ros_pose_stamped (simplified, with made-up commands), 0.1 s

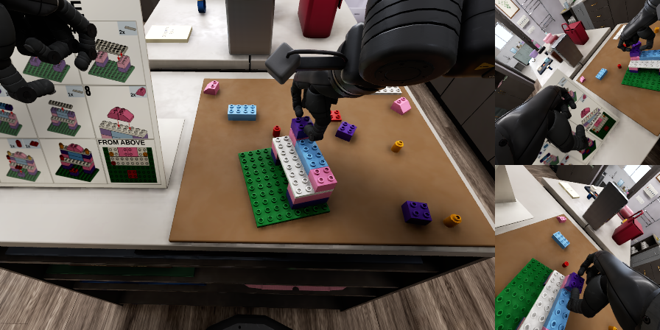R 477 -82 96, -2 0 -100, 97 25 -2, 16, tips 17 25 107, 17 67 108, 6 45 62, -10 43 56, -22 42 51. L 409 222 222, 0 0 -100, -94 34 0, 21, tips 16 -22 107, 17 -72 108, 7 -44 74, -10 -41 66, -21 -39 59. Base. Head 2 42. Camera 169 4 387, 60 2 -80, 3 -100 -1
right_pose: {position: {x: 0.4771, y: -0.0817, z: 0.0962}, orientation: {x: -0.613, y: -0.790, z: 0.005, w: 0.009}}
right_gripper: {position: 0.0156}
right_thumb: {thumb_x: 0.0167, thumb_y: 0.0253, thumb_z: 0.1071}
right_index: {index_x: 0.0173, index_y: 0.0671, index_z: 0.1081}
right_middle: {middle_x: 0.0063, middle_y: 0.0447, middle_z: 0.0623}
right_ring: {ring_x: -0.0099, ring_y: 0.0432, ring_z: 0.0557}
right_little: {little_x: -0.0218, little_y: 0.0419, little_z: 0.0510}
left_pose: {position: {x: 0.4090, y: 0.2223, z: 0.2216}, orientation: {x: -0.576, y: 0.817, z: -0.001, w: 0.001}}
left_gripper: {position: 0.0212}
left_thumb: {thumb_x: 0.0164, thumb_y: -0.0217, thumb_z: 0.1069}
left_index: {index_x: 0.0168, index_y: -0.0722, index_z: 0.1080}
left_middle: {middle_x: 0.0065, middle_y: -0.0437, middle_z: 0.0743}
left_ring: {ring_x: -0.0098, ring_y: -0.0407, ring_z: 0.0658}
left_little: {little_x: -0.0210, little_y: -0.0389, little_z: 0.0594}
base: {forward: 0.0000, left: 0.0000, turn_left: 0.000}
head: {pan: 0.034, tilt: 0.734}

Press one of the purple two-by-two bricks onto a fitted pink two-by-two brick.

right_pose: {position: {x: 0.4757, y: -0.0822, z: 0.0875}, orientation: {x: -0.614, y: -0.790, z: 0.005, w: 0.010}}
right_gripper: {position: 0.0001}
right_thumb: {thumb_x: 0.0188, thumb_y: 0.0424, thumb_z: 0.0993}
right_index: {index_x: 0.0199, index_y: 0.0516, index_z: 0.1002}
right_middle: {middle_x: 0.0063, middle_y: 0.0447, middle_z: 0.0622}
right_ring: {ring_x: -0.0100, ring_y: 0.0427, ring_z: 0.0558}
right_little: {little_x: -0.0213, little_y: 0.0414, little_z: 0.0514}
left_pose: {position: {x: 0.4085, y: 0.2223, z: 0.2218}, orientation: {x: -0.576, y: 0.817, z: -0.001, w: 0.001}}
left_gripper: {position: 0.0214}
left_thumb: {thumb_x: 0.0169, thumb_y: -0.0220, thumb_z: 0.1073}
left_middle: {middle_x: 0.0065, middle_y: -0.0437, middle_z: 0.0744}
left_ring: {ring_x: -0.0099, ring_y: -0.0406, ring_z: 0.0659}
left_little: {little_x: -0.0207, little_y: -0.0389, little_z: 0.0595}
head: {pan: 0.035, tilt: 0.734}
